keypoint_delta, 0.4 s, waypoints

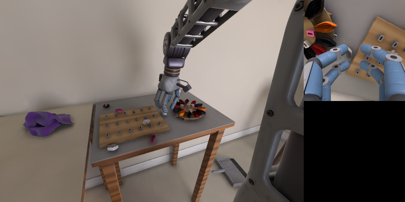R 62 277 472, -8 99 9, -71 1 -70, 22, tips 19 -19 146, 18 19 146, -18 17 146, -18 -18 146. Base. Head -19 28. Camera 344, 0 47 88, 100 0 0

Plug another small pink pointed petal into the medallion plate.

R463502409519495509504494559t500500500i500500500m500501500r500499500 B500500500
